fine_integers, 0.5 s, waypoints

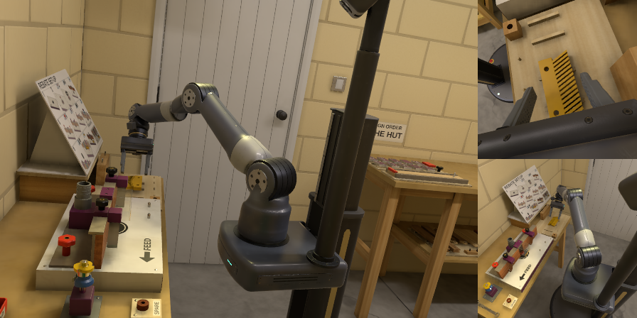R 392 -423 57, 7 61 -79, 99 -12 0, 70. Base. Camera 540 1043 542, -33 -91 -26, -94 30 15
39207,-42283,5714,-19593,-17371,-6756,7043,0,0,0

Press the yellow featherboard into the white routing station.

39240,-42151,5764,-19649,-17351,-6756,7043,1,-1,1
